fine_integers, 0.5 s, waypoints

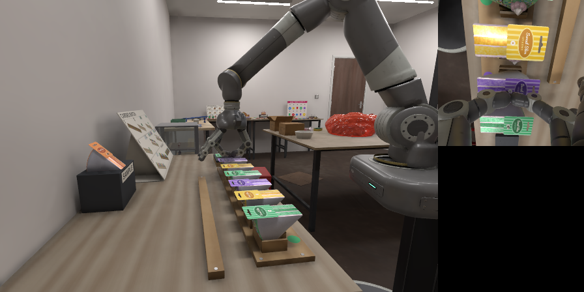R 559 -120 875, 2 0 -100, 95 31 2, 0, tips 0 -13 158, 30 114 166, 0 9 160, -30 114 166. Base. Camera 453 682 1071, 18 -96 -19, -98 -18 -1
55897,-11985,87451,18352,25365,194,0,0,-1269,15808,3034,11390,16553,0,850,16026,-3034,11391,16551,0,0,0

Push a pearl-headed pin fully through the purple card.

55901,-11989,86553,18357,25366,194,45,0,-1072,15713,3034,11380,16562,0,575,15904,-3034,11382,16560,5,0,0
